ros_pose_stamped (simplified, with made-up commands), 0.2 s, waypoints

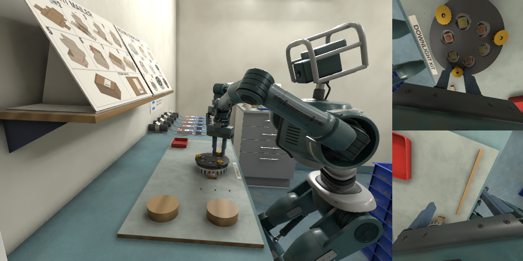R 396 -259 132, 0 0 -100, -87 -50 0, 110. L 396 -48 73, 1 0 -100, 91 -42 1, 31. Base. Camera 455 828 392, 5 -97 -25, -100 -6 3
right_pose: {position: {x: 0.3957, y: -0.2588, z: 0.1316}, orientation: {x: -0.866, y: 0.500, z: 0.000, w: 0.002}}
right_gripper: {position: 0.1100}
left_pose: {position: {x: 0.3962, y: -0.0482, z: 0.0725}, orientation: {x: 0.841, y: 0.540, z: 0.005, w: 0.001}}
left_gripper: {position: 0.0310}
base: {forward: 0.0000, left: 0.0000, turn_left: 0.000}

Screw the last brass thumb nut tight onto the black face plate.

right_pose: {position: {x: 0.3956, y: -0.2587, z: 0.1316}, orientation: {x: -0.866, y: 0.500, z: 0.000, w: 0.002}}
left_pose: {position: {x: 0.3962, y: -0.0482, z: 0.0727}, orientation: {x: 0.870, y: 0.493, z: 0.005, w: 0.001}}
left_gripper: {position: 0.0150}
base: {forward: -0.0001, left: -0.0001, turn_left: 0.000}
